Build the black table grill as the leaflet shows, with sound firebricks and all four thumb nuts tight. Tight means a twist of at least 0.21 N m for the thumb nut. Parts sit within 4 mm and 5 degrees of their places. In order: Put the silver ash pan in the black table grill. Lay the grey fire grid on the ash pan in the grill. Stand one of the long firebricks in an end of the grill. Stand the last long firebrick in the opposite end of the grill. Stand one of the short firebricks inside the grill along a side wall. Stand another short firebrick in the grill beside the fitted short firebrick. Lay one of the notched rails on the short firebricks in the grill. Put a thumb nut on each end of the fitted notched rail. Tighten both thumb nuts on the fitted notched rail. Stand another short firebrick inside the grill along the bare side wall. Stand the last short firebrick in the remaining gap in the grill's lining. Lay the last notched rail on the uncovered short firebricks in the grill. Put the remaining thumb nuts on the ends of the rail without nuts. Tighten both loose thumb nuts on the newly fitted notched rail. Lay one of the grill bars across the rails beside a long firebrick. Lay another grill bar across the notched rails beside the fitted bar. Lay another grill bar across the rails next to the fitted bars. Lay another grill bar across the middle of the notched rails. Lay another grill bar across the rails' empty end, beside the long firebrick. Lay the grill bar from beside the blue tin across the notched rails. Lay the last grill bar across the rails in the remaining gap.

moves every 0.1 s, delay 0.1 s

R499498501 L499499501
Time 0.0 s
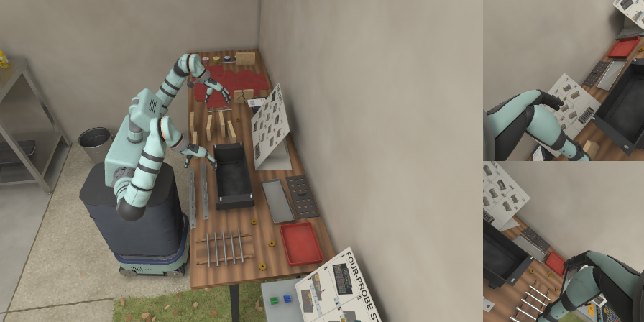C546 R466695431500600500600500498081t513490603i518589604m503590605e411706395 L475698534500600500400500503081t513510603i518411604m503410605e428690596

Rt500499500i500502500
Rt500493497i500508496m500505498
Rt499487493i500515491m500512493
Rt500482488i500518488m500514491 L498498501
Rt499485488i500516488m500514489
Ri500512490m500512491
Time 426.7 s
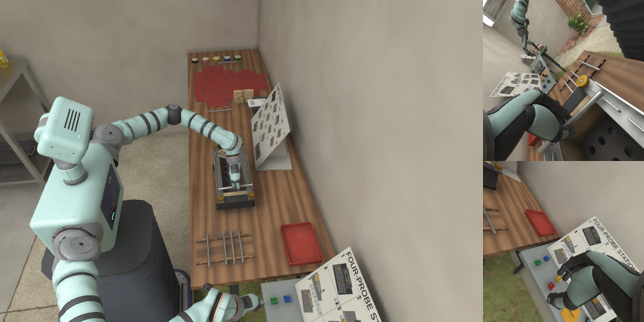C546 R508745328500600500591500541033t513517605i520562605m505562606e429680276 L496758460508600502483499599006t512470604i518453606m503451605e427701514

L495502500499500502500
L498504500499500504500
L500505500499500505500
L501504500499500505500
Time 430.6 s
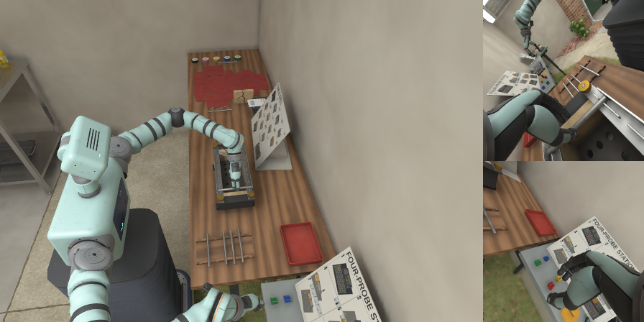C546 R508744328500600500591500541033t513517605i520562605m505562606e427690275 L495756459501600501483499599019t513477604i518445605m503445605e430708517

Re500516500 Le504511503
Re501516500 Le504512503
Re501517500 Le504513502
Re502515500 L499499500e504511502
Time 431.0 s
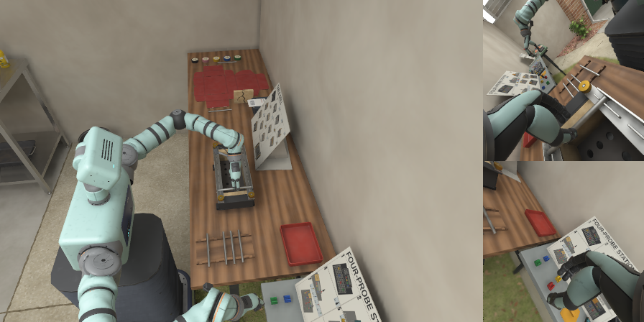C546 R508744328500600500591500541033t513517605i520562605m505562606e427697275 L495755459501600501483499599019t513477604i518445605m503445605e431713519

Re502514501 Le504510502
R499499500e502516501 Le505512502
Re503518501 Le505513502
R499499501e503515501 Le505510501
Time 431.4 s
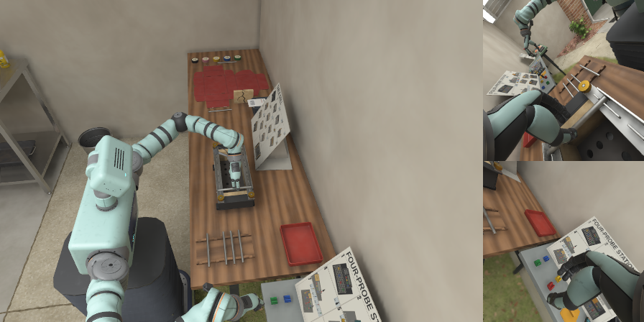C546 R508744328500600500591500541033t513517605i520562605m505562606e427703275 L495756459501600501483499599019t513477604i518445605m503445605e432717521

Re504512501 L499499500e504509500
Re504510501 Le504507500
R498500500 L498500501
hold
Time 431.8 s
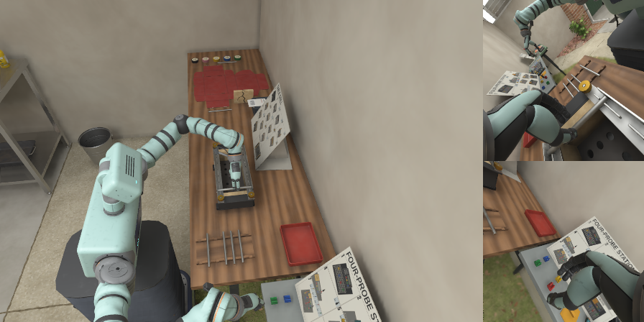C546 R508744328500600500591500541033t513517605i520562605m505562606e427709275 L495755459501600501483499599019t513477604i518445605m503445605e433721522

Re504504501 Le503504499
hold
L500500500
hold
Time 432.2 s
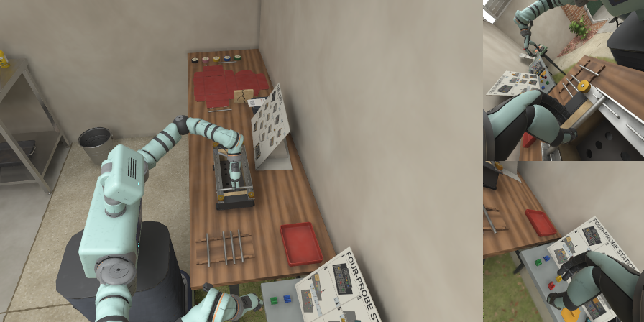C546 R508745328500600500591500541033t513517605i520562605m505562606e427710275 L495756459501600501483499599019t513477604i518445605m503445605e433722522

hold
L499494494500494501500i500499500
R499499500 L501490486500488501500
L502497475500482500500
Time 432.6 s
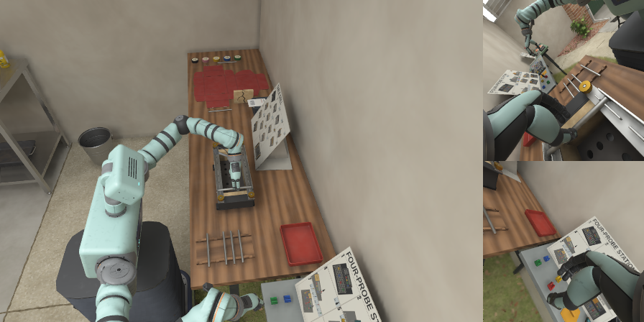C546 R508745328500600500591500541033t513517605i520562605m505562606e427710275 L495755458500600501479499598019t513477604i518445605m503445605e433721522

L503506466500477499500
L503512462499474499500
L503516462499472499500
L503518464499470499500
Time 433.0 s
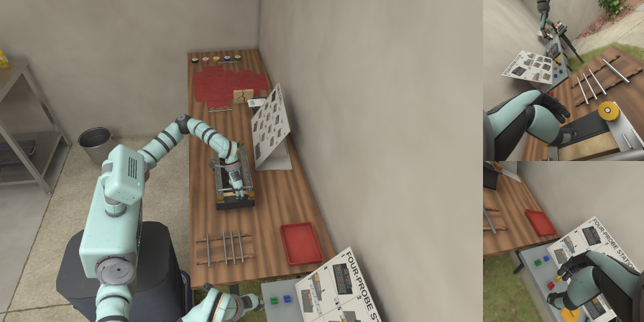C546 R508745328500600500591500541033t513517605i520562605m505562606e427710275 L497757445499600501449499586020t513477604i518444605m503445605e437719518

L503520464500470499500
L503521464500470499500
L503521465499470499500
L503521465499470499500
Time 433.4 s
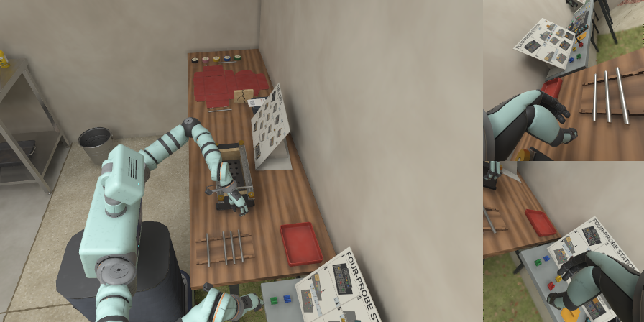C546 R508745328500600500591500541033t513517605i520562605m505562606e427710275 L499766429499600501416499555020t513477604i518444605m503445605e447715508

L503521465500471499500
L503521465500472499500
L503520467500473499500
L501518475500477499500
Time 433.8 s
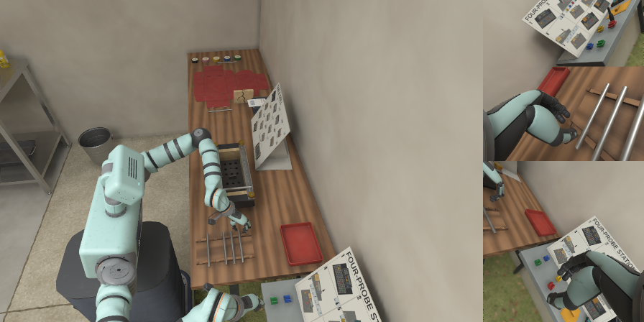C546 R508745327500600500591500541033t513517605i520562605m505562606e427710275 L501775413499600500401499514020t513477604i518444605m503445605e459714488

L500515485501482499500
L500508494501490499500
L499502499500497499500
hold
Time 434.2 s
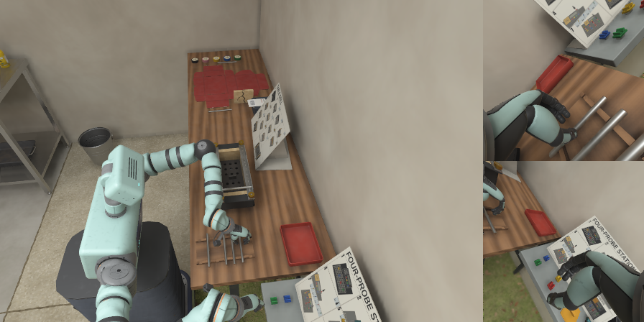C546 R508745327500600500591500541033t513517605i520562605m505562606e427710275 L502782405500600500401500487020t513477604i518444605m503445605e464715472

hold
hold
hold
L498504500t500497500i500502500
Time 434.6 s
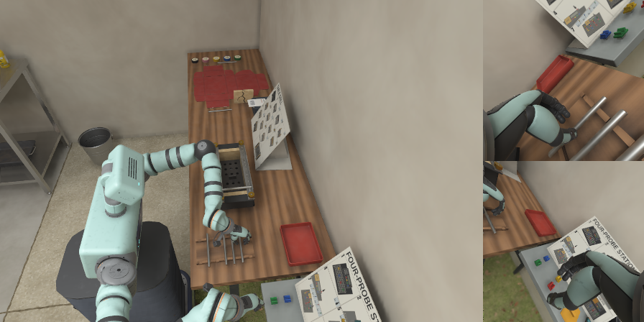C546 R508745327500600500591500541033t513517605i520562605m505562606e427710275 L502782405500600500401500487020t513477604i518444605m503445605e464715472

L498510500t501493499i500505499m500502500
L498513501t500498500i500502500m500501500
L498511501500501500500t500501500
L498506500
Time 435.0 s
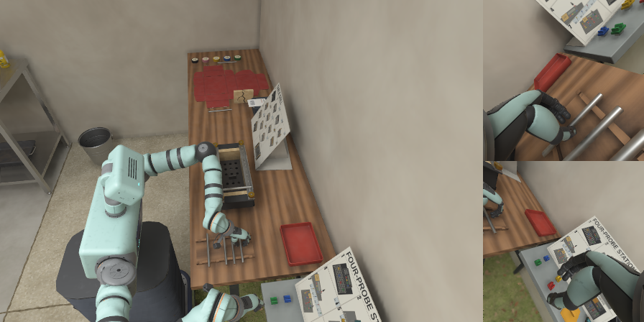C546 R508745327500600500591500541033t513517605i520562605m505562606e427710275 L502786405500600500401500487013t513472604i518447605m503446605e465718472

Li500499500
hold
Lt500498500i500503500m500503500
L499499501t500495500i500505500m500505500
hold
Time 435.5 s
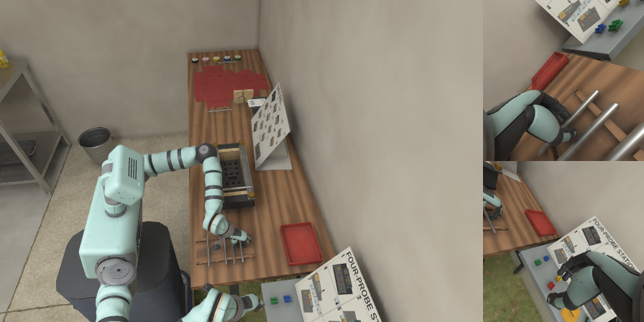C546 R508745327500600500591500541033t513517605i520562605m505562606e427710275 L501788405500600500401500488016t513475604i518446605m503446605e465719472

Lt500496500i500505500m500505500
Lt500496500i500504500m500505500
Lt500496500i500501500m500501500
Lt500497499i500503499m500501499
